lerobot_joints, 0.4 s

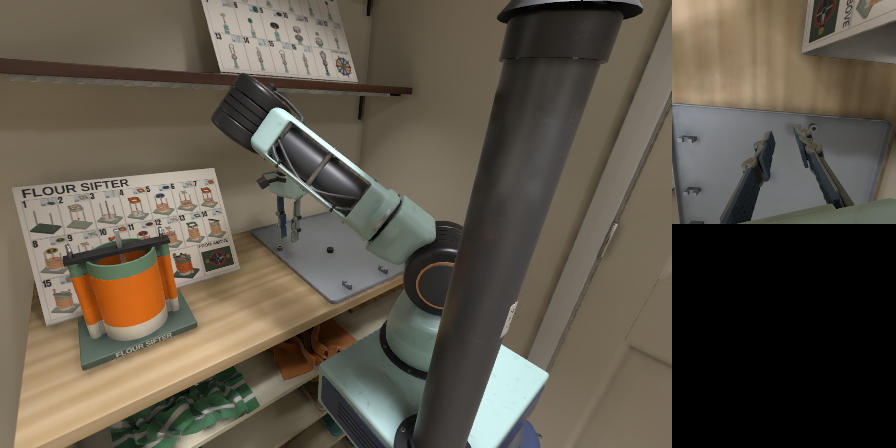R joints -36 58 -72 91 57 74 26, 562 -63 93, -1 0 -100, 94 33 -1, 35. Torso joints 346. Base. Camera -167 374 499, 70 -59 -40, -63 -78 6
{"j1.pos": -35.9, "j2.pos": 58.1, "j3.pos": -71.6, "j4.pos": 90.7, "j5.pos": 56.7, "j6.pos": 74.4, "j7.pos": 26.2, "grip.pos": 25, "t1.pos": 345.7, "forward.pos": 0.0, "left.pos": 0.0, "turn_left.pos": 0.0}

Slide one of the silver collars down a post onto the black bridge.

{"j1.pos": -27.3, "j2.pos": 64.0, "j3.pos": -66.2, "j4.pos": 75.4, "j5.pos": 57.9, "j6.pos": 76.1, "j7.pos": 30.1, "grip.pos": 25, "t1.pos": 345.6, "forward.pos": -0.1, "left.pos": -0.1, "turn_left.pos": 0.0}
